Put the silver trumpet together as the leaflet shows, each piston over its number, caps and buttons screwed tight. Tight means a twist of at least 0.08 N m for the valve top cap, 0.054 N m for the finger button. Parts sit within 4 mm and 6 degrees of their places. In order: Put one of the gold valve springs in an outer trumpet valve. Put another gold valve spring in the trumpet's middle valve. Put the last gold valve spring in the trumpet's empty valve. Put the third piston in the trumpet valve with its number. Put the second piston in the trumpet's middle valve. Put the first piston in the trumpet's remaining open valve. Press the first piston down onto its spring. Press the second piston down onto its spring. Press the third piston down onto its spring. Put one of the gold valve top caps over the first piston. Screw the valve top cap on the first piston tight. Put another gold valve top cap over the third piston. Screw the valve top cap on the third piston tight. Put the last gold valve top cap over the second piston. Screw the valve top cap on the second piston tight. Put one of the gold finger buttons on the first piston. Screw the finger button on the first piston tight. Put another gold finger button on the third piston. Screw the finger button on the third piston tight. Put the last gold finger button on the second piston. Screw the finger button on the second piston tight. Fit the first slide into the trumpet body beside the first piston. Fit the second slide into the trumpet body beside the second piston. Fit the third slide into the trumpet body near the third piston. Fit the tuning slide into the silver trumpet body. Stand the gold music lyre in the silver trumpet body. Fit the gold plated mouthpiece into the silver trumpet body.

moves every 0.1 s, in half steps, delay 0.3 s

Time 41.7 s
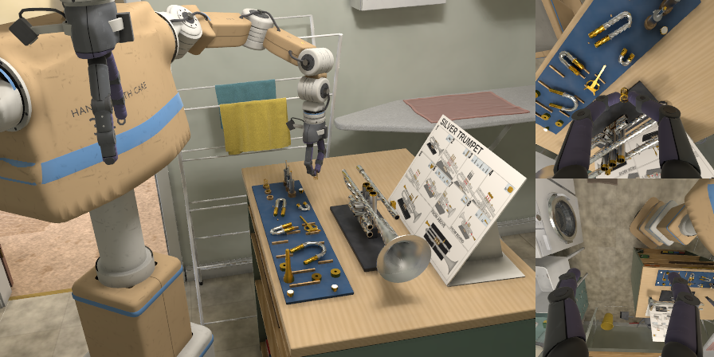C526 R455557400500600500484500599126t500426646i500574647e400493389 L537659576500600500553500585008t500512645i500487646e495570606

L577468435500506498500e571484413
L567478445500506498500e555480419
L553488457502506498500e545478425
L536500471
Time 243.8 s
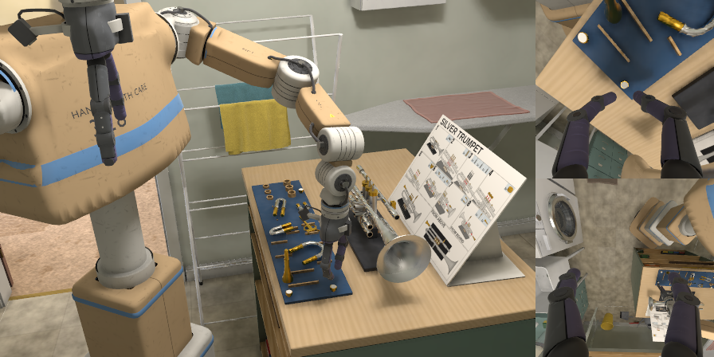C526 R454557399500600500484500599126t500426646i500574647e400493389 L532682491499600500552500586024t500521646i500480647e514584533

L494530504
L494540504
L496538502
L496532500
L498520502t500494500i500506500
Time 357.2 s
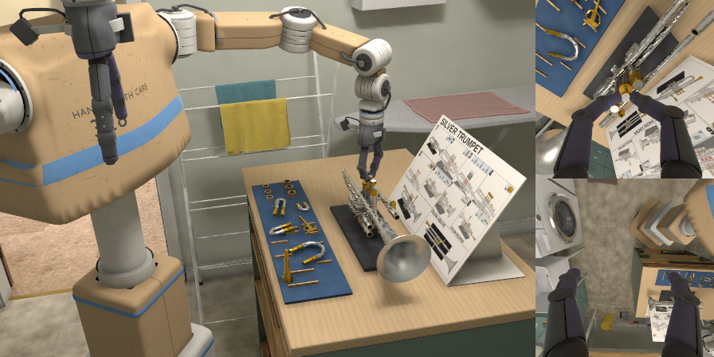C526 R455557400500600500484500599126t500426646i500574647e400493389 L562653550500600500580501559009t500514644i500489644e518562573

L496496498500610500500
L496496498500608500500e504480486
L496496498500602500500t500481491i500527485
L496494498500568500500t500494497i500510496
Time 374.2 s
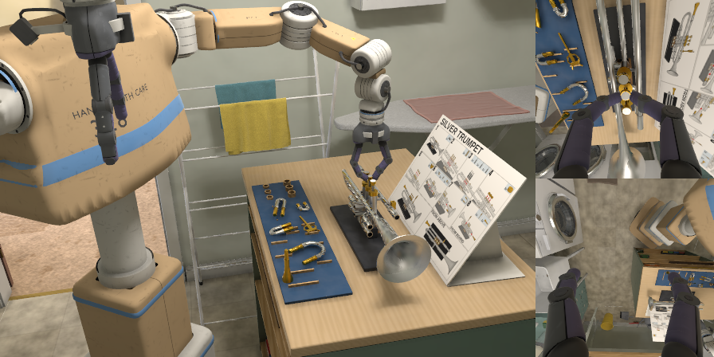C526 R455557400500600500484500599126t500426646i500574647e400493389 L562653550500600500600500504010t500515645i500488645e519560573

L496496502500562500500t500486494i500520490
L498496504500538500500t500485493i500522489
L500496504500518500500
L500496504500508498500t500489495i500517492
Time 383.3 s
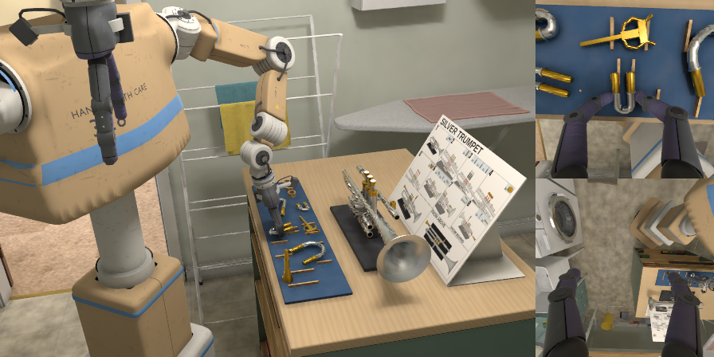C526 R455557400500600500484500599126t500426646i500574647e400493389 L502693556520598504522500402030t500522646i500476646e503583593

L500464502480476504500
L502470506470462506500
L504474510464456509500i500508498
L508476512462456511500t500494498i500509497
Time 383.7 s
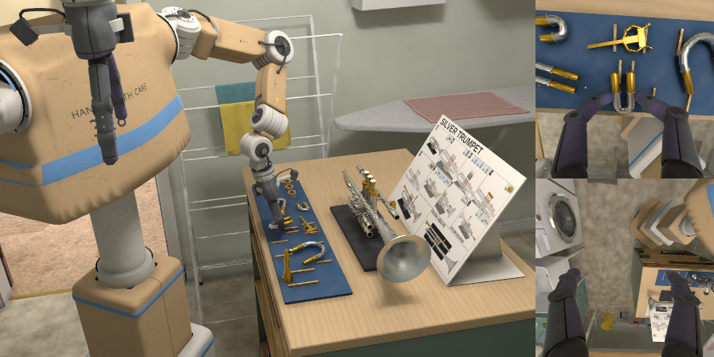C526 R455557400500600500484500599126t500426646i500574647e400493389 L502687556519598501528496404030t500522646i500476647e500577599

L510478512462456511500i500511497
L510478514462454513500t500492498i500512496
L510478514464456515500t500494498i500510497
L510478514464456517500t500495499i500509498
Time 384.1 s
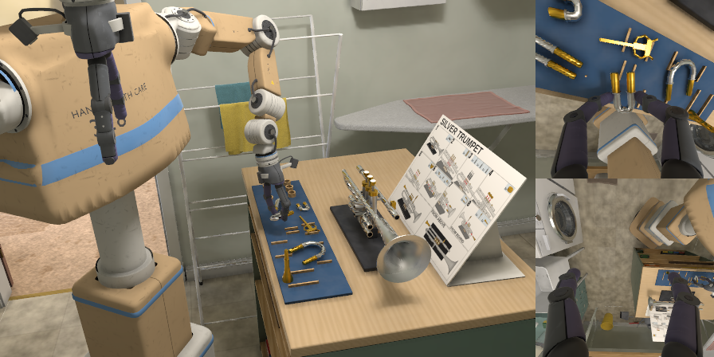C526 R454557400500600500484500599126t500426646i500574647e400493389 L504682558515597481558476422029t500522646i500476646e490569610

L510478514464456519500t500496499i500506498
L510480514464458519500
L510482516464458521500
L512482516464456521500
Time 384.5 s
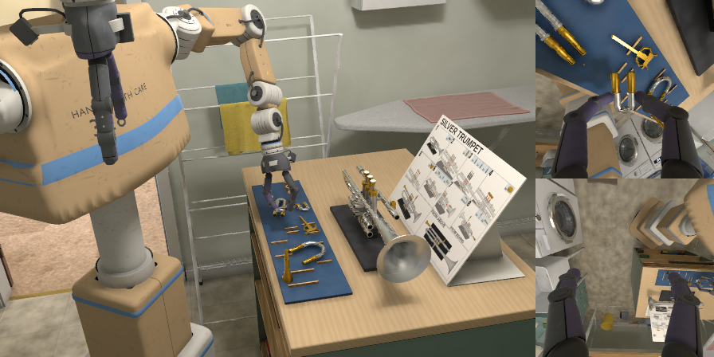C526 R455557400500600500484500599126t500426646i500574647e400493389 L506677561514591460583467454029t500522646i500476646e484564615

L510482516464456521500i500507499
L510480514464458523500
L510482514464458523500
L512484514464458523500t500495499i500508498
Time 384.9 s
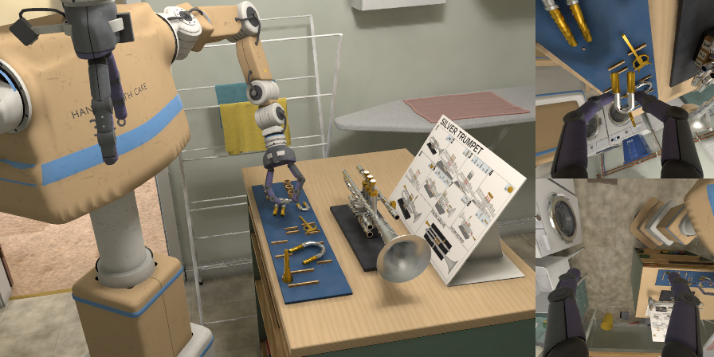C526 R455557400500600500484500599126t500426646i500574647e400493389 L510673564517578440597476497030t500522646i500476646e482564616

L512482516462458523500
L512482514462458523500t500494498i500509497
L512482514462458523500t500493498i500511497
L514482514462458523500t500492497i500512496
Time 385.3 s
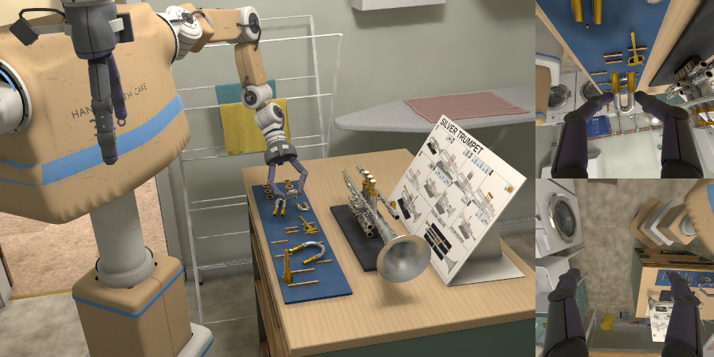C526 R455557400500600500484500599126t500426646i500574647e400493389 L513669567525564427595497530030t500522646i500476647e483568615

L514480514462456523500t500491497i500513496
L512480512462458523500i500515495e476552494
L512480512460458521500t500491497e464548499
L514482514460456521500e456544501
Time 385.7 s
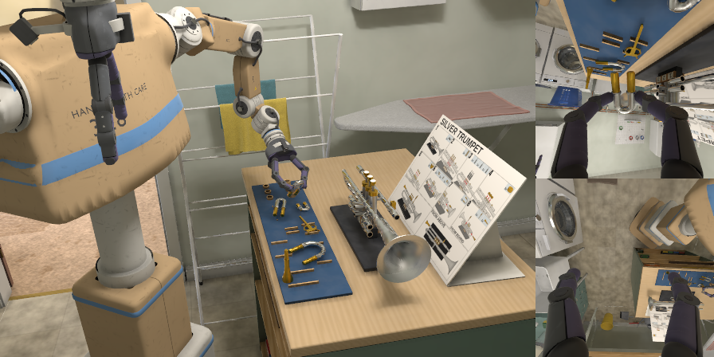C526 R455557400500600500484500599126t500426646i500574647e400493389 L516667570536551422582521552029t500522646i500476646e483579612

L514482514460458521500e456536503
L512484514460458519500e456530501
L514484514462456517500e458524503
L514482514462456517500t500492497i500512496e460518505
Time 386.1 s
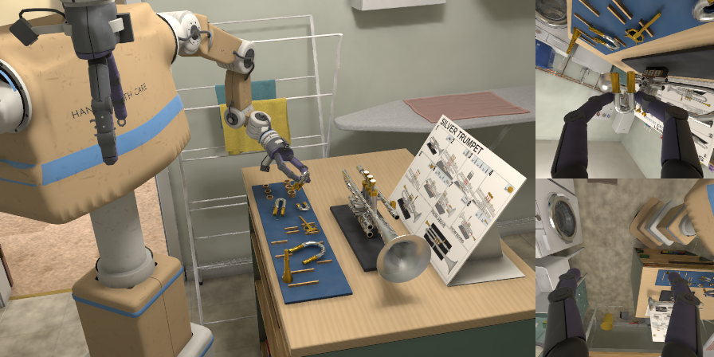C526 R454557400500600500484500599126t500426646i500574647e400493389 L521662574556534424555554564028t500522646i500477646e474587613

L514482512460456515500t500493498i500511497e460516503
L516482512460456513500t500496499i500506498e458516503
L518482514462456511500e456514503
L518482512460454509500e454516501
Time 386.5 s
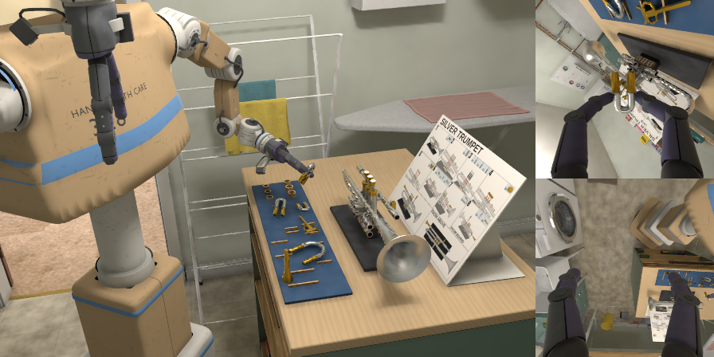C526 R455557400500600500484500599126t500426646i500574647e400493389 L525659577575522437526577558029t500522646i500477646e466591613

L518482512462454505500e452520495
L520482512464454503500e448522491
L522482512464452501500e442534481
L524482510466450497500i500507498e448544471
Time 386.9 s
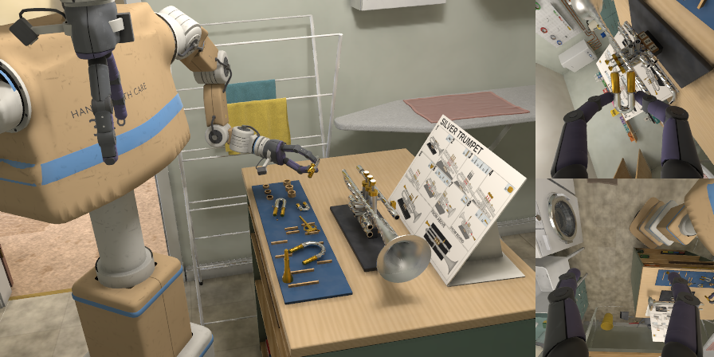C526 R455557400500600500484500599126t500426646i500574647e400493389 L529656581589514457506591541030t500522646i500476646e456595613

L526482510468450493500
L526486508472452488500
L522490504478460488500e475558440
L516494502486472490500e481546448
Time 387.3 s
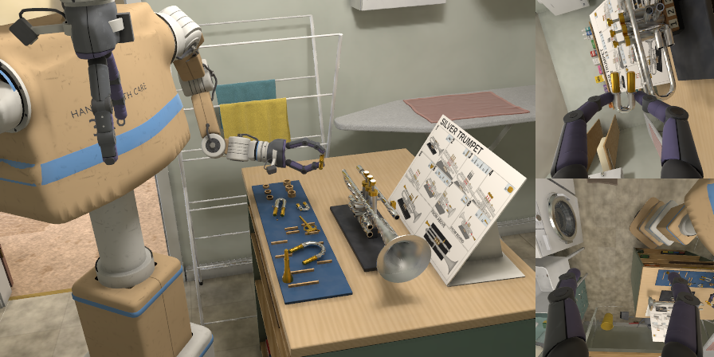C526 R454557400500600500484500599126t500426646i500574647e400493389 L536652585600505493496599513030t500522646i500476646e446603608

L508496500494486496500
hold
hold
hold
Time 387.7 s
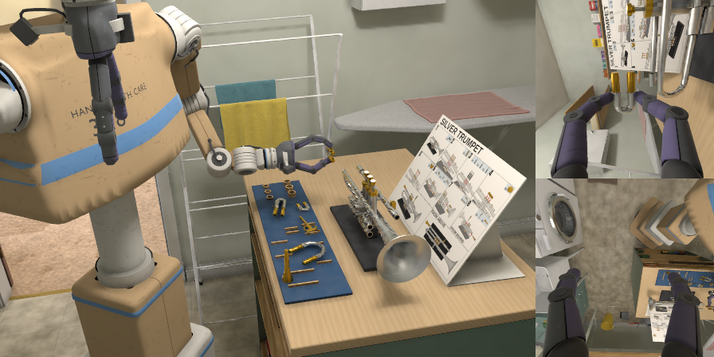C526 R455557400500600500484500599126t500426646i500574647e400493389 L540652586599499515501600501030t500522646i500476646e442613598

hold
R498508498e500508502 L498504500e488514492
R496522498e500524502 L498520500e476532486
R496536500e502538500 L496536498e472548482
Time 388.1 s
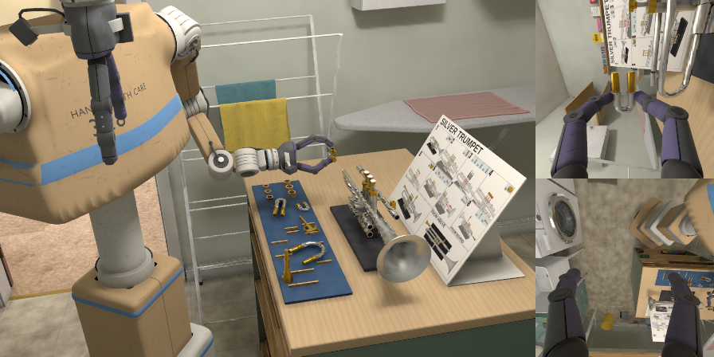C526 R454557400500600500484500599126t500426646i500574647e400493389 L540651586599499515501600500030t500522646i500476646e442613598

R496548500e502546494 L496546498e474554478
R496552500e502548492 L496548500e478554476
R498544498e502544496 L498542500e484550482
R498538500e500542500 L498540500e486548486
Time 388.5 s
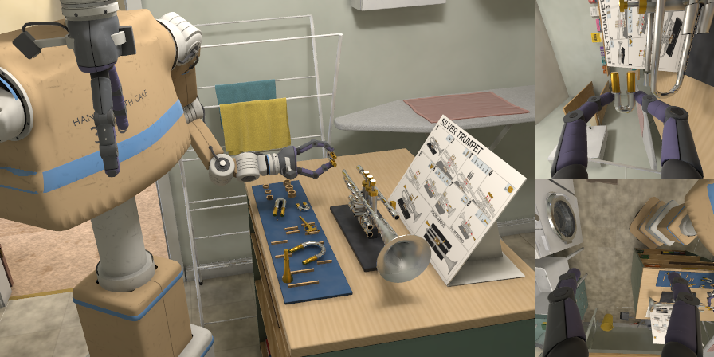C526 R455564400500600500484500599126t500426646i500574647e400501389 L540658586599499515501600501030t500522646i500476646e437622594

R496538500e500542502 L498538500e486546486
R496538500e500540502 L496536500e484546484
R496532500e500538506 L496530500e482544486
R496516500e500526512 L498514500e482532488
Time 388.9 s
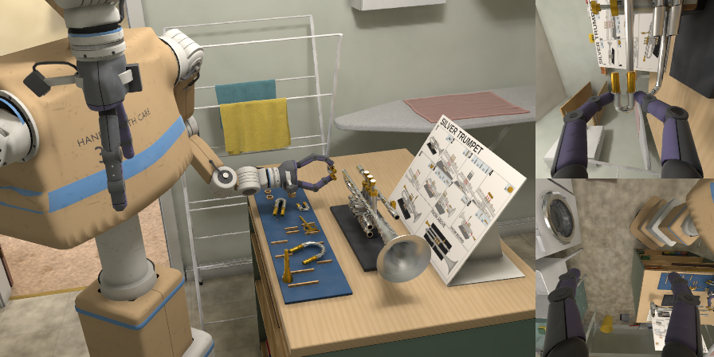C526 R455575400500600500484500599126t500426646i500574647e400510388 L540669586599499515501600501030t500522646i500476646e433632590

L498502500e488516490
hold
R498498500
hold
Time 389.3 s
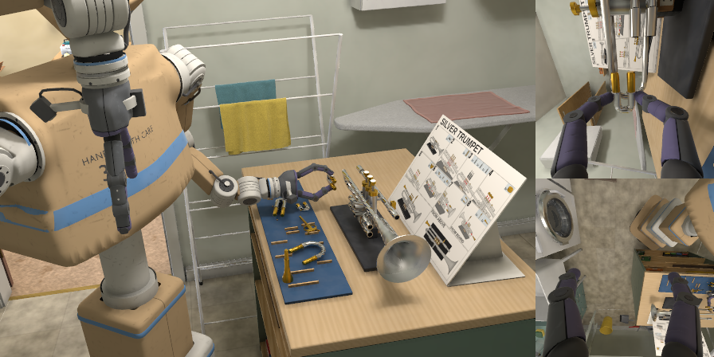C526 R454580400500600500483500599126t500426646i500574647e400516389 L540674586599499515501600501029t500522646i500476646e429639588

hold
L500506494500500498500
L504516484
L520524476
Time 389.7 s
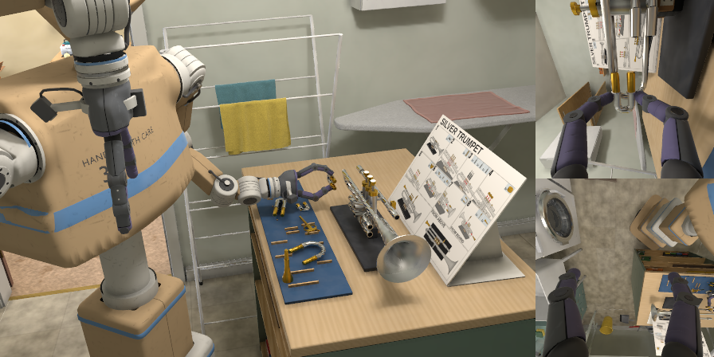C526 R455580400500600500484500599126t500426646i500574647e400515389 L540673586599499515501600501029t500522646i500476646e429639588

L541530469
L544524473500498500500
L530512481
L516504488i500506499
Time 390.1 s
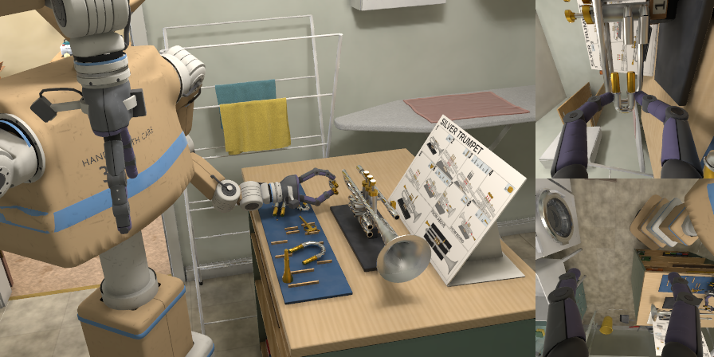C526 R454580400500600500484500599126t500426646i500574647e400515389 L543678582599498515502600501029t500522646i500476646e435644582

L506500494
hold
Li500507498
hold
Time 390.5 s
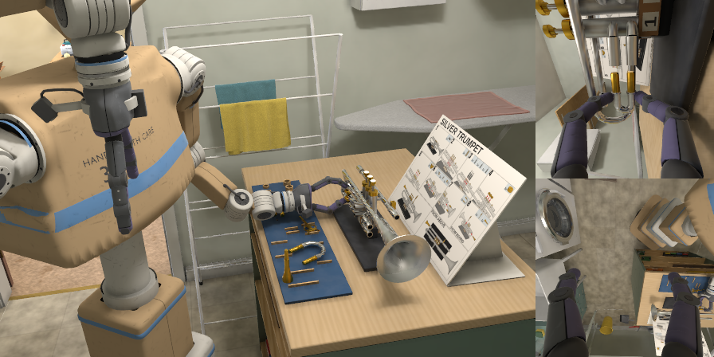C526 R454580400500600500484500599126t500426646i500574647e400515389 L550681578599498516502600501030t500522646i500476646e439646578

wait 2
L498498496500502498500
L498500494502504498500
L498500492
L500498490
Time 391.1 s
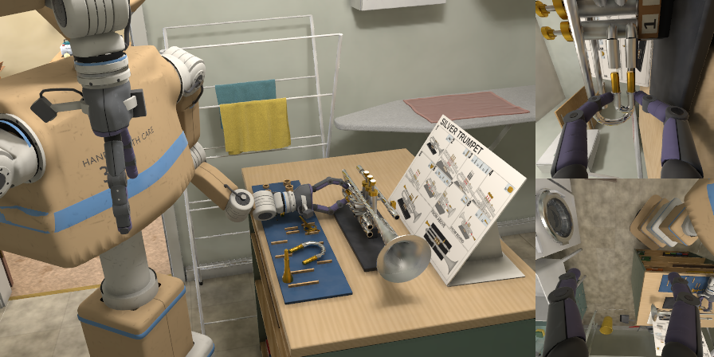C526 R455580400500600500484500599126t500426646i500574647e400515389 L550681578599498515502600501030t500522646i500476646e439646578

L500496490
L500496490
L500496484
L502496480
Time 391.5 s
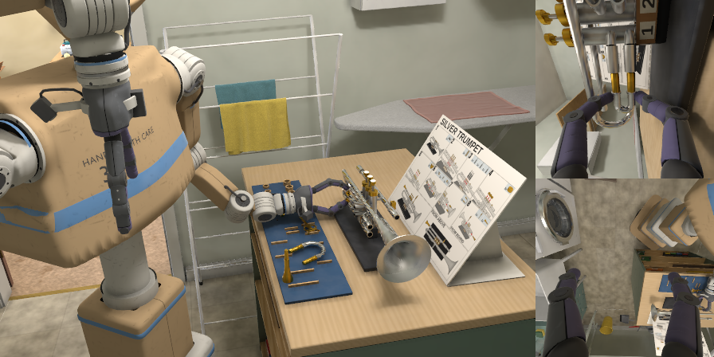C526 R454580400500600500484500599126t500426646i500574647e400515389 L550681576599497514502600502030t500522646i500476646e439646577

L502498478
L502498480
L500498484
L500496490
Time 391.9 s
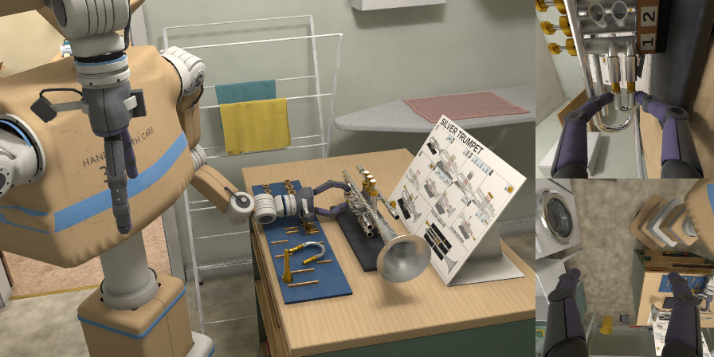C526 R454580400500600500484500599126t500426646i500574647e400515389 L550681573599497514502600502030t500522646i500476646e440647575

hold
L498498498
L498498498
hold
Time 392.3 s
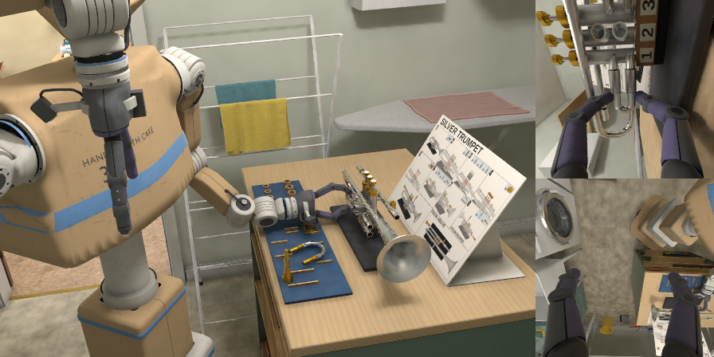C526 R454580400500600500484500599126t500426646i500574647e400515389 L551681570599497514502600502030t500522646i500476646e440648574

hold
Lt500498499i500503499
Lt500499500i500501500
Lt500502500i500498500
Lt500504500i500496500
Lt500508500i500493500
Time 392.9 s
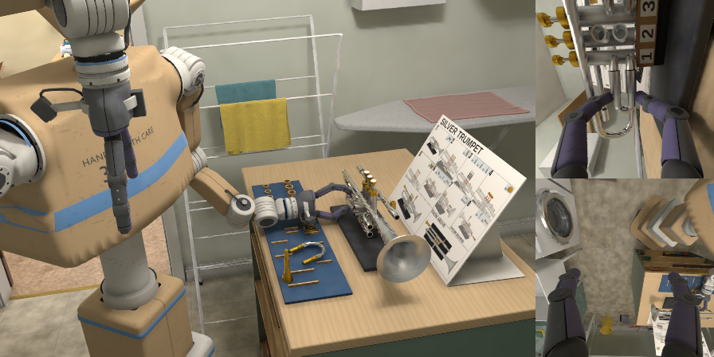C526 R455580400500600500484500599126t500426646i500574647e400515389 L551681570599497514502600502030t500523646i500476646e440648574

Li500495500
Lt500503500i500498500
hold
L494496500
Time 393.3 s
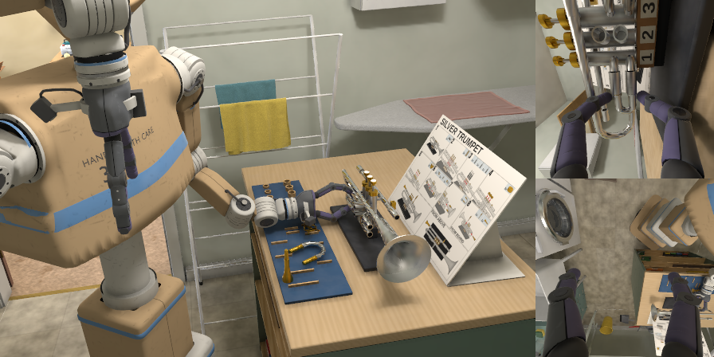C526 R454580400500600500484500599126t500426646i500574647e400515389 L551681569599497514502600502041t500529646i500471646e440648574

L488494498
L480490498
L472488496
L468484497
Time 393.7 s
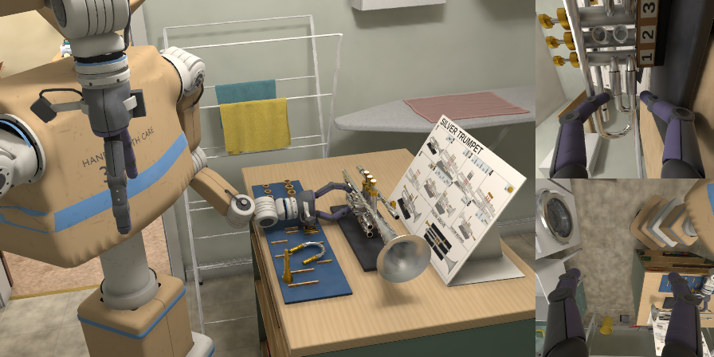C526 R455580400500600500484500599126t500426646i500574647e400515389 L550681569599497514502600502044t500531646i500470646e439648574

L468478497
L466472495
L462466495
L468466497
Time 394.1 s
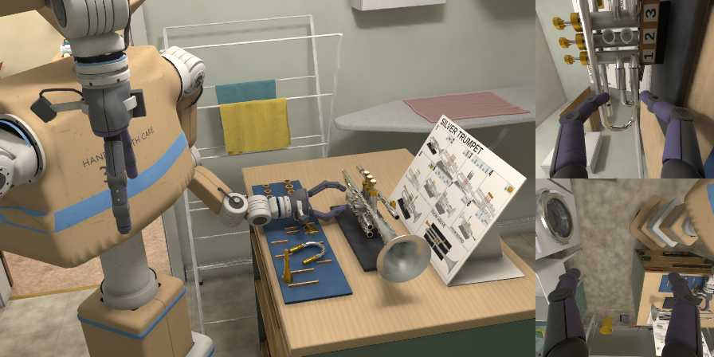C526 R454580400500600500484500599126t500426646i500574647e400515389 L544678568599498514502600502044t500531646i500470646e434646576

L476474498
L486484498
hold
hold
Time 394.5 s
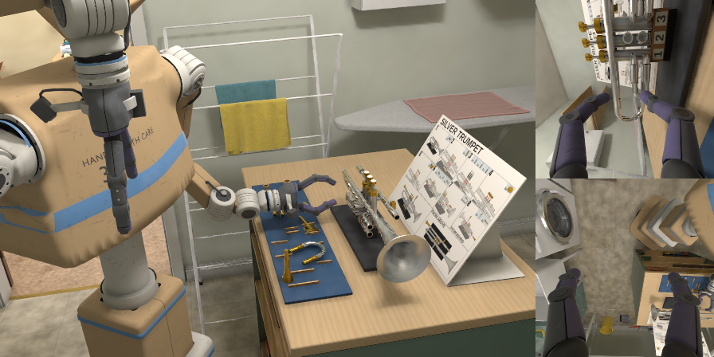C526 R454580400500600500484500599126t500426646i500574647e400515389 L538672568599498514502600501044t500531646i500470646e427643579

L498498500
hold
Lt500502501i500498501
Lt500513503i500487503
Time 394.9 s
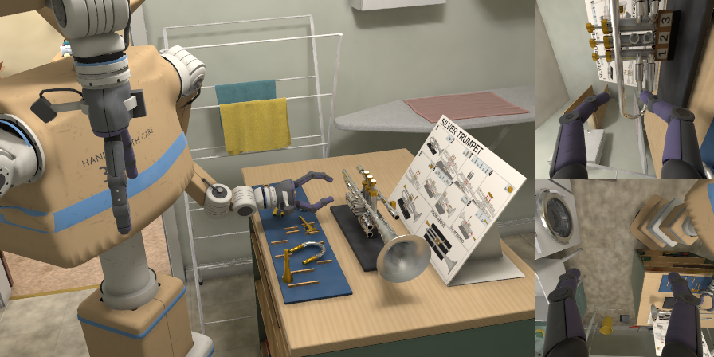C526 R455580400500600500484500599126t500426646i500574647e400515389 L537671567599497514502600502044t500531646i500470646e426642579

Lt500527503i500472503
Lt500538499i500464500
Lt500530497i500469497
hold
Lt500506498
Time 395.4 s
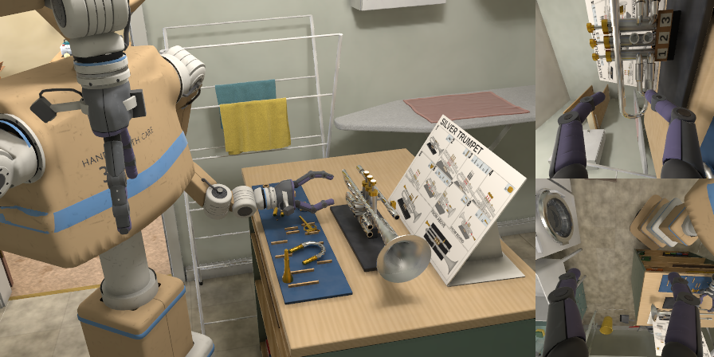C526 R454580400500600500484500599126t500426646i500574647e400515389 L537671567599497514502600502084t500551650i500451650e426642579

hold
hold
L486486498t500488500i500511500
L474472496t500487500i500512500
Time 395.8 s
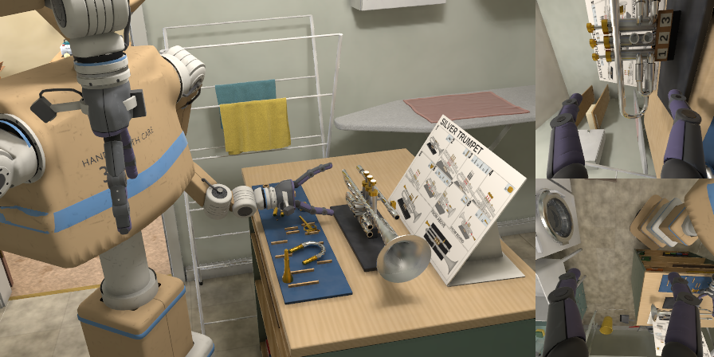C526 R454580400500600500484500599126t500426646i500574647e400515389 L537671567599497514502600502126t500574646i500427647e426643579

L462462495t500489499i500510499e472480518
L460458495t500493499i500510499
L480476498t500494500i500511500
L500496502t500494500i500512500
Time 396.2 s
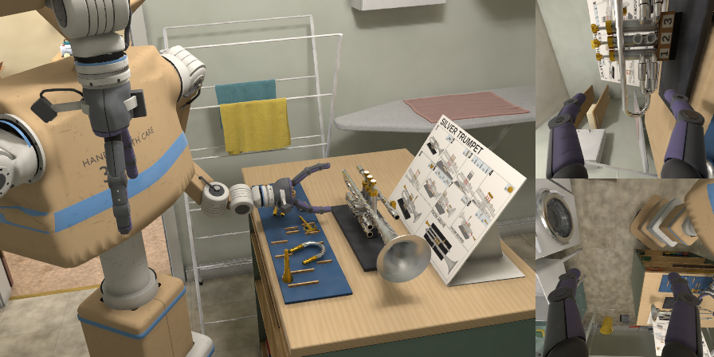C526 R455580400500600500484500599126t500426646i500574647e400515389 L533668567599498514502600501109t500563646i500437647e422640581

Lt500494500i500512499
Lt500493500i500511495
Lt500493500i500512489
Lt500492500i500512486
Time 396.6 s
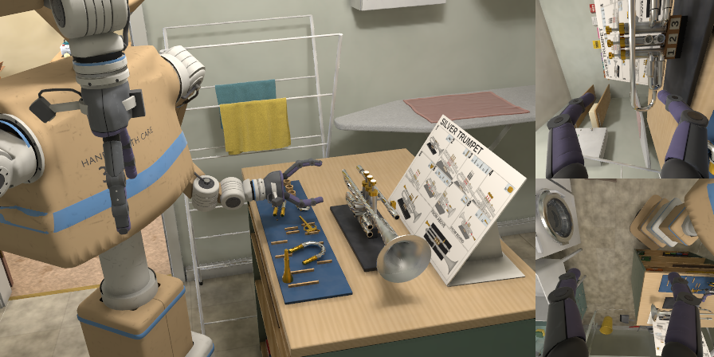C526 R454580400500600500484500599126t500426646i500574647e400515389 L530664566599498514502600502088t500555646i500450647e421639582

Lt500492496i500504493
R498496500 L500496500t500492492i500504494
R498488500e500490500 L500488500t500492490i500502497e494492490
R496472500e500474500 L498472500e488476484
